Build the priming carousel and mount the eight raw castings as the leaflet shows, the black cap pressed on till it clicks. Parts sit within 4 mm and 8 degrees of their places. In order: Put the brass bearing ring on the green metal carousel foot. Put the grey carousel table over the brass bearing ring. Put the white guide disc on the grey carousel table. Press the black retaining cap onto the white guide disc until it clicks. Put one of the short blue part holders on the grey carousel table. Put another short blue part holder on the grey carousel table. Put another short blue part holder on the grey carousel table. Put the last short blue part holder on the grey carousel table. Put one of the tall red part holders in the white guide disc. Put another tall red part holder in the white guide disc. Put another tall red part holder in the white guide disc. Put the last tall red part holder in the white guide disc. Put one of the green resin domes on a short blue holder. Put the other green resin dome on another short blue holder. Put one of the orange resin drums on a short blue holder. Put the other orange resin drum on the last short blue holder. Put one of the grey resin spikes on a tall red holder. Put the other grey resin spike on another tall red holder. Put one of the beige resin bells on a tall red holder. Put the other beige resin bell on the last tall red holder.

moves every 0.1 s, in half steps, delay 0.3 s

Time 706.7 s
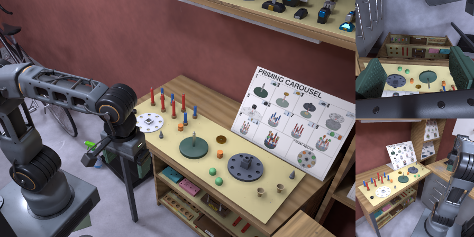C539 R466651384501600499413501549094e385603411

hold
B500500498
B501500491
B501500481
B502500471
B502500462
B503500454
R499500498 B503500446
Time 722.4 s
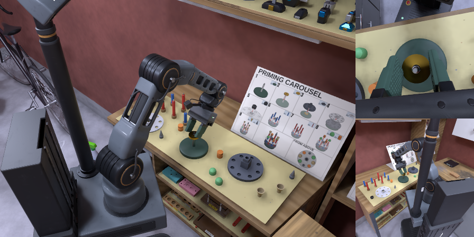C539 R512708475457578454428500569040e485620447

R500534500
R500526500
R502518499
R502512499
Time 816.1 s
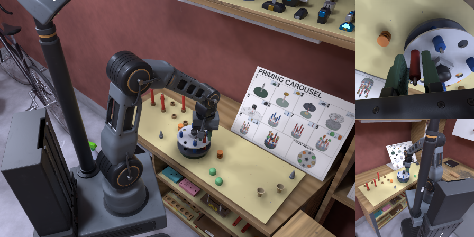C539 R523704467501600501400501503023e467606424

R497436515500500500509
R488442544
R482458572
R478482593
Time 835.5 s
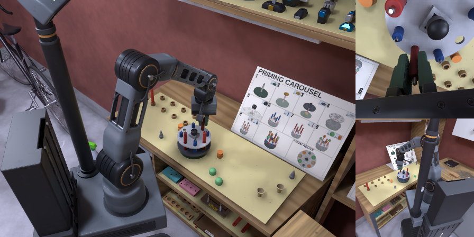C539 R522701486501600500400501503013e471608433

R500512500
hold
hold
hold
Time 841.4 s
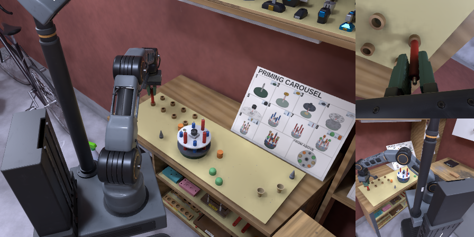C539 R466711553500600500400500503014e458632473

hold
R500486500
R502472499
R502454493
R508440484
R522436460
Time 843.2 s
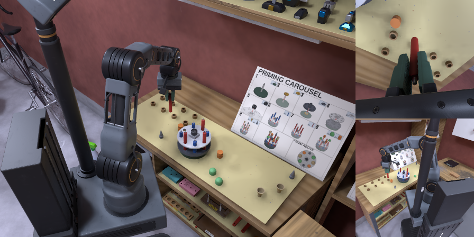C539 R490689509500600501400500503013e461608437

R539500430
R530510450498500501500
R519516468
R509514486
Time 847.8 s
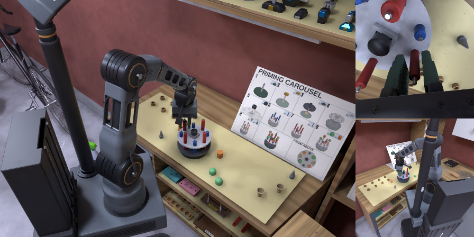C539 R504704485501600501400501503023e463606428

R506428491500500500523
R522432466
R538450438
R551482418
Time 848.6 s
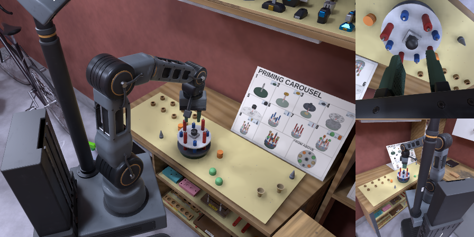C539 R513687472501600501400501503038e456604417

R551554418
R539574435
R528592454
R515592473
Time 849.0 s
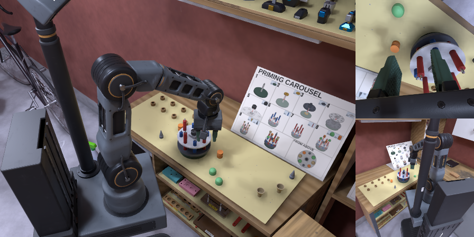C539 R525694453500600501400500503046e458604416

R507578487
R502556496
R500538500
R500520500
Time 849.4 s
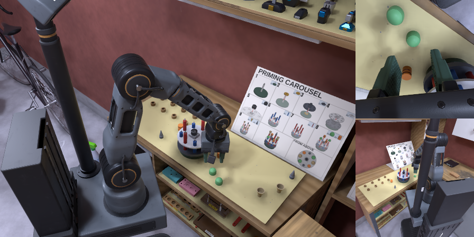C539 R530712444500600501400500503046e470606420

hold
R499500498
hold
R500502500
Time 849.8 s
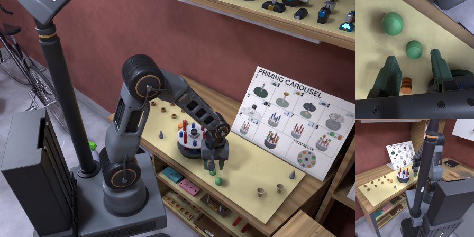C539 R530719444500600500400500503046e476608422

R502512499
R500522497
R500530497
R500532497
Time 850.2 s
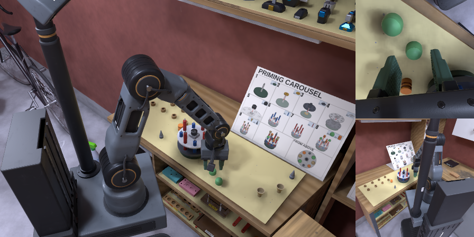C539 R530719444500600500400500503046e476608422

R502526499
R500518500
hold
R500504500
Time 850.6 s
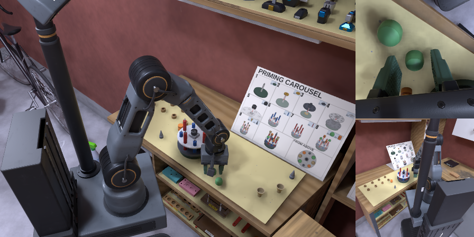C539 R530726443500600500400500503046e480609424

hold
R500500500500500500468
hold
hold
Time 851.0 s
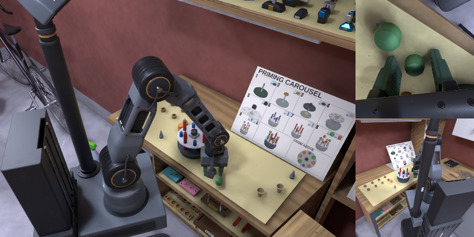C539 R530728443500600500400500503046e482610424

hold
hold
hold
hold
hold
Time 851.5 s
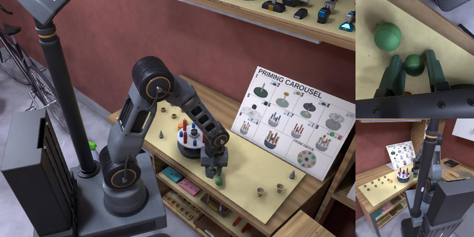C539 R530727443500600500400500503029e482610424

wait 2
R500488500
R500472500
R500454500
R500438500
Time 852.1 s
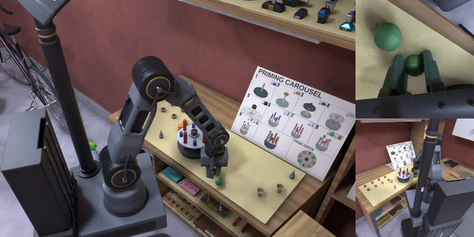C539 R530727443500600500400500503026e482610424

R501418502
R500406507
R497406525
R495414546
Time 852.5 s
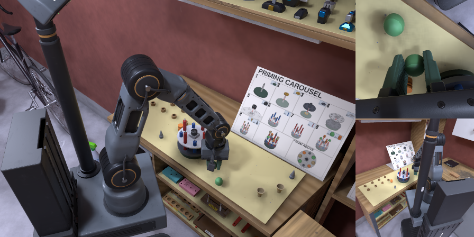C539 R530716443501600500400501503026e475607422

R495430569
R491444584
R492460594
R490472596
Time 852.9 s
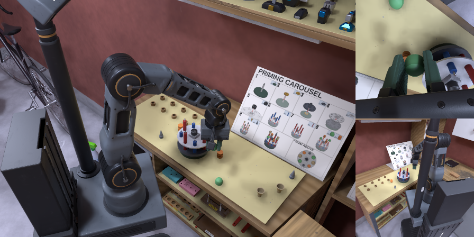C539 R529697450501600500400501503026e464604418

R492500582
R493526563
R498538537
R501534517
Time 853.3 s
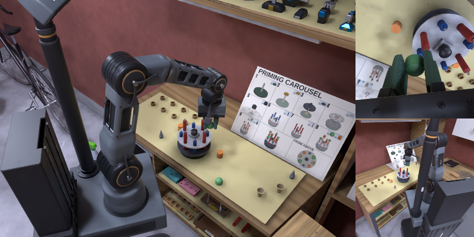C539 R527689469501600500400501503026e464605422

R501522504
R498510501
hold
hold
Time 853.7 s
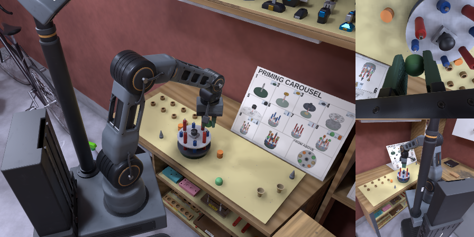C539 R527696476500600500400500503026e469607427

hold
R502502499
R502506499
R500510500499500498500
R499510498
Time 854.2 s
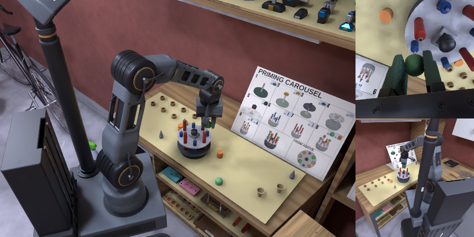C539 R526697476500600500400500503026e469607428

R499510498
R500510500502500499500
R500510500
R500510500
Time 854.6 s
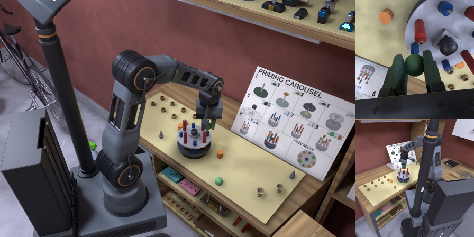C539 R526698476501600500400501503026e470607428

R500510500
R500510500
R500510500
R500510500
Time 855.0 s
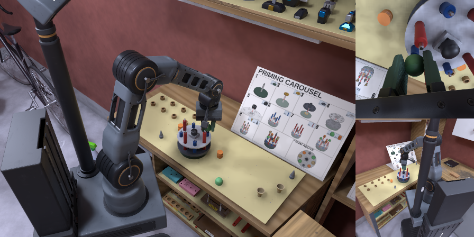C539 R527701476501600501400501503026e470607428

R500510500
R500508500
R502506499
R502504499
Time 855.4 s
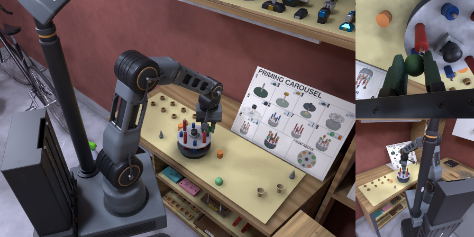C539 R527703476501600501400501503026e471608429

hold
hold
R500500500500500500511
hold
hold
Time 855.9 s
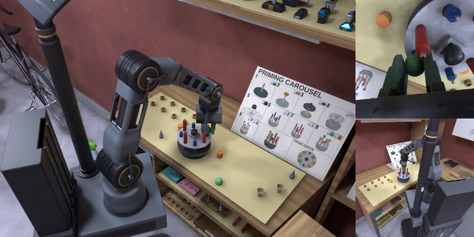C539 R527704476501600501400501503026e472608430

hold
hold
hold
hold
hold
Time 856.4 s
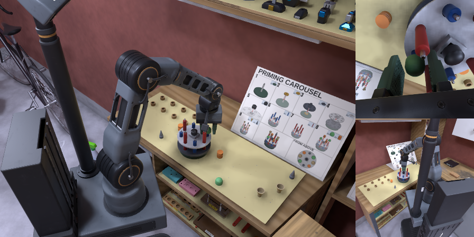C539 R527704476501600501400501503037e472608430

R500482500
R500462497
R503442490
R505436476500500500509
R509452443
R515478411498500501500
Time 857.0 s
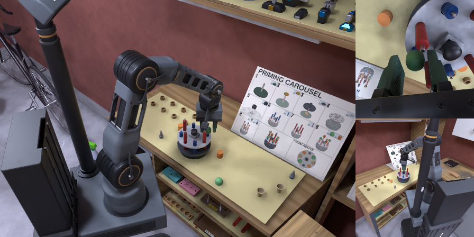C539 R527700476502600501400502503037e470607428

R519506393
R520526391500500503500
R517538394
R518546398
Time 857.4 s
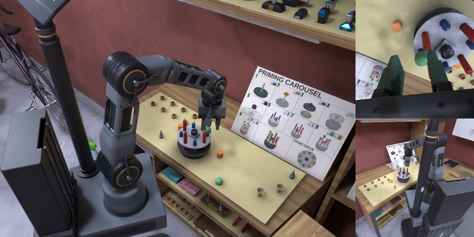C539 R529690465501600501400501503037e464605421

R514564413
R511582432
R507586457
R503576478
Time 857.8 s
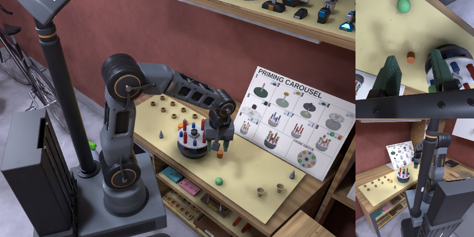C539 R533697442500600501400500503046e464604417

R501556492
R500538497
R500520500
R500506500
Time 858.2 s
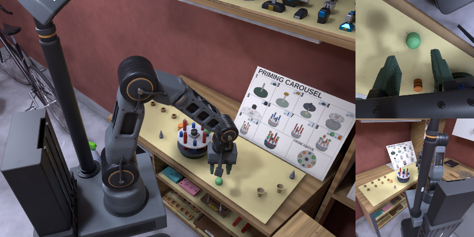C539 R535714432500600500400500503046e474607418

hold
hold
R500512497
R500524497
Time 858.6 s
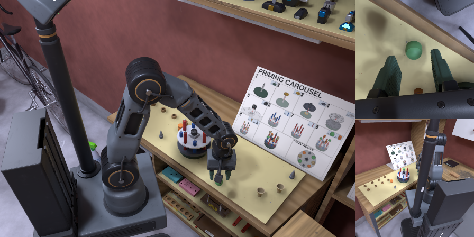C539 R535719432500600500400500503046e477608419

R500532497
R502532499
R502526499
R500518500
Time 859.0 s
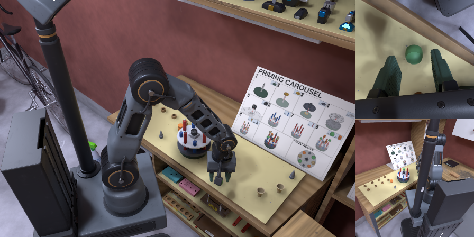C539 R535722432500600500400500502046e479609419

R500508500
hold
hold
R500500500500500500467
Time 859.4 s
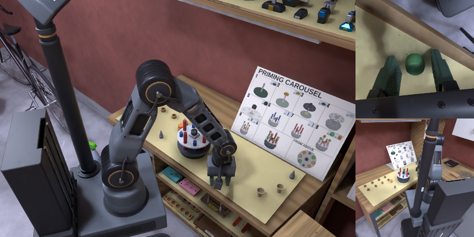C539 R535727432500600500400500503046e484611420

hold
hold
hold
hold
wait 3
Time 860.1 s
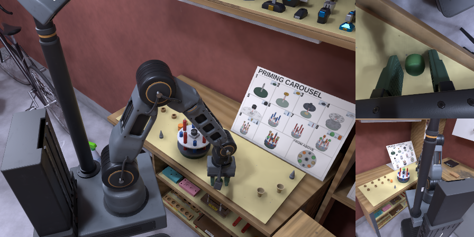C539 R535727432500600500400500503035e484611420

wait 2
R500488500
R500474500
R500454500
R496440505
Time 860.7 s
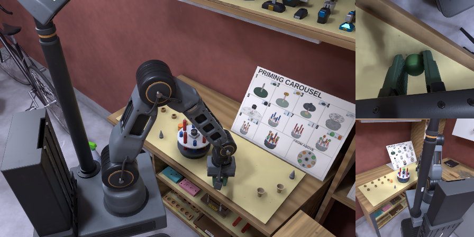C539 R535727432500600500400500503026e484611420

R486428518
R474422532
R464426548
R456436558
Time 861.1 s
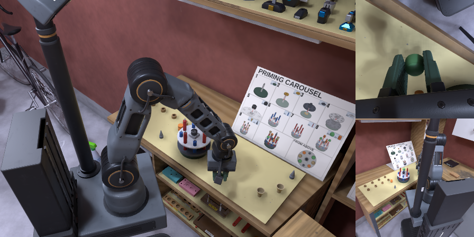C539 R535718432500600500400500503026e477608418

R450448566
R447454568
R445458570
R446458571
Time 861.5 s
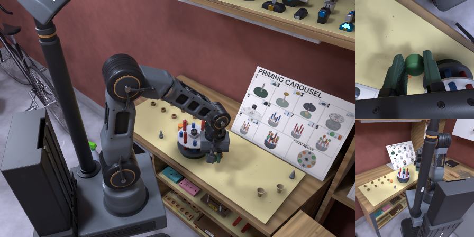C539 R528703441501600500400501503026e462604417

R445458572
R445460572
R446468574
R446482571
